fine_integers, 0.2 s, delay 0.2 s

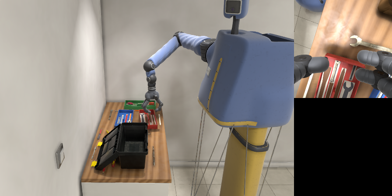R 398 -477 177, -3 14 -99, 99 16 -1, 40, tips 0 -32 159, 15 30 160, -15 30 160. Base. Camera 719 1293 1061, -14 -91 -39, -99 15 1
39824,-47663,17741,-19668,-22987,-1225,3988,0,-3222,15883,1517,3009,16046,-1517,3024,16046,0,0,0

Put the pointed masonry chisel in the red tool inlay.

40817,-38761,17972,-15426,-26219,286,4000,0,-3171,15886,1517,2941,16039,-1517,3032,16038,0,-1,-5
